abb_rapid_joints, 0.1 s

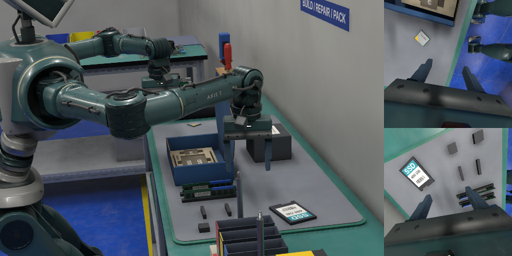R joints 95 76 -91 89 91 -95 -55, 437 -480 119, -1 0 -100, -92 38 1, 82. L joints 91 25 -86 105 92 -95 155, 406 55 112, -2 2 -100, -97 26 2, 73. Torso joints 361. Base. Camera -190 -1761 684, 34 89 -31, 93 -37 -6
T_ROB_R: MoveAbsJ [95.1,76.1,-90.8,88.5,91.3,-94.9,-54.9], vmax, fine, tool0;
T_ROB_R: g_MoveTo 81.6;
T_ROB_L: MoveAbsJ [90.7,25.3,-86.5,105.3,92.4,-94.6,155.1], vmax, fine, tool0;
T_ROB_L: g_MoveTo 73.4;
Set_torso [361.3];
Set_base [0.0,0.0,0.0];

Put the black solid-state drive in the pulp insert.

T_ROB_R: MoveAbsJ [91.9,71.6,-91.4,76.5,90.3,-90.9,-72.0], vmax, fine, tool0;
T_ROB_L: MoveAbsJ [90.2,35.5,-85.6,111.4,92.8,-95.6,151.0], vmax, fine, tool0;
